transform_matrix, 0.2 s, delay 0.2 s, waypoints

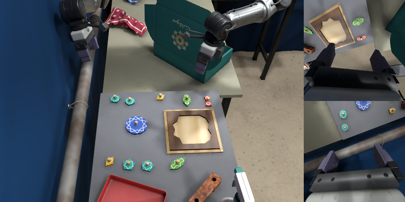R 397 -365 279, 23 23 -95, 97 -14 20, 94. L 440 84 244, 3 -14 -99, -84 53 -10, 94. Base. Camera 1300 -155 997, -66 2 -75, 4 100 0
right matrix: 0.091 0.968 0.232 0.397 0.963 -0.145 0.225 -0.365 0.252 0.203 -0.946 0.279; gripper: 0.094
left matrix: -0.539 -0.842 0.029 0.440 -0.836 0.530 -0.138 0.084 0.101 -0.099 -0.990 0.244; gripper: 0.094
base: 0.000 0.000 0.000

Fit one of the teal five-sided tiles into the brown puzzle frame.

base: 0.009 0.000 0.000
